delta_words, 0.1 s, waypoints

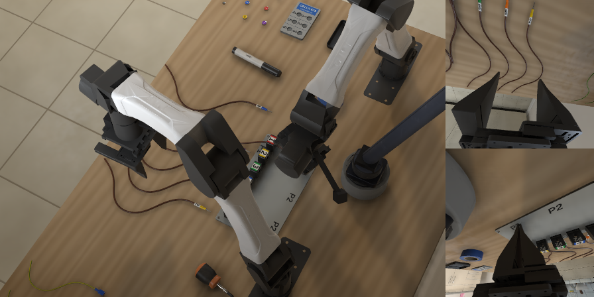R 91 1434 761, -20 95 25, -78 0 -63, 1. L -228 1335 746, -2 100 -1, -48 -2 -88, 75. Camera 1451, -5 87 50, 100 6 0

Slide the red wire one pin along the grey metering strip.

R right 0 tipaway 0 open 29 L right 0
